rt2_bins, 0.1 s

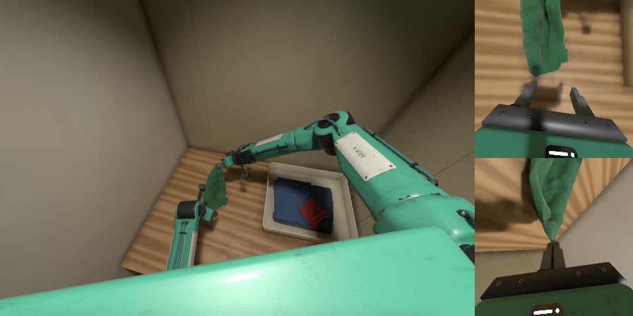R 684 -6 151, 32 66 -68, -52 72 46, 2. L 465 72 108, 35 -22 -91, -53 -85 0, 70. Base. Head -9 52. Camera 130 -12 905, 61 -9 -79, -15 -99 0

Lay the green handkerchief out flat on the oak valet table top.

0 130 127 127 128 128 128 246 129 127 127 129 129 128 94 128 128 128 128 128
